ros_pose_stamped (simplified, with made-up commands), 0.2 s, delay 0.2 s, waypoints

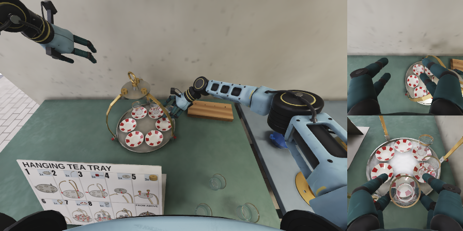R 558 29 124, -3 70 -71, 100 4 -1, 68, tips 19 -42 131, 19 42 131, -19 26 133, -19 -27 133. L 580 330 408, 65 0 -76, 1 -100 0, 68, tips 18 42 131, 19 -42 131, -19 -40 131, -19 41 132. Base. Head 0 52. Camera 129 1 640, 61 0 -79, 0 -100 0
right_pose: {position: {x: 0.5579, y: 0.0285, z: 0.1238}, orientation: {x: -0.643, y: -0.664, z: -0.262, w: 0.276}}
right_gripper: {position: 0.0678}
right_thumb: {thumb_x: 0.0187, thumb_y: -0.0417, thumb_z: 0.1311}
right_index: {index_x: 0.0186, index_y: 0.0423, index_z: 0.1307}
right_middle: {middle_x: -0.0186, middle_y: 0.0263, middle_z: 0.1330}
right_ring: {ring_x: -0.0186, ring_y: -0.0267, ring_z: 0.1332}
left_pose: {position: {x: 0.5805, y: 0.3295, z: 0.4080}, orientation: {x: 0.939, y: 0.003, z: 0.344, w: 0.000}}
left_gripper: {position: 0.0676}
left_thumb: {thumb_x: 0.0183, thumb_y: 0.0419, thumb_z: 0.1312}
left_index: {index_x: 0.0186, index_y: -0.0419, index_z: 0.1311}
left_middle: {middle_x: -0.0186, middle_y: -0.0401, middle_z: 0.1311}
left_ring: {ring_x: -0.0186, ring_y: 0.0407, ring_z: 0.1315}
base: {forward: 0.0000, left: 0.0000, turn_left: 0.000}
head: {pan: -0.001, tilt: 0.909}

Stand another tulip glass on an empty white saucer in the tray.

right_pose: {position: {x: 0.5473, y: 0.0629, z: 0.1098}, orientation: {x: -0.643, y: -0.664, z: -0.264, w: 0.275}}
right_gripper: {position: 0.0668}
right_thumb: {thumb_x: 0.0187, thumb_y: -0.0418, thumb_z: 0.1311}
right_middle: {middle_x: -0.0186, middle_y: 0.0153, middle_z: 0.1308}
right_ring: {ring_x: -0.0186, ring_y: -0.0152, ring_z: 0.1308}
left_pose: {position: {x: 0.5806, y: 0.3287, z: 0.4080}, orientation: {x: 0.939, y: 0.003, z: 0.344, w: 0.000}}
left_gripper: {position: 0.0675}
left_thumb: {thumb_x: 0.0183, thumb_y: 0.0421, thumb_z: 0.1312}
left_index: {index_x: 0.0186, index_y: -0.0417, index_z: 0.1314}
left_middle: {middle_x: -0.0186, middle_y: -0.0409, middle_z: 0.1314}
left_ring: {ring_x: -0.0186, ring_y: 0.0404, ring_z: 0.1315}
base: {forward: 0.0000, left: -0.0001, turn_left: 0.000}
head: {pan: 0.001, tilt: 0.917}
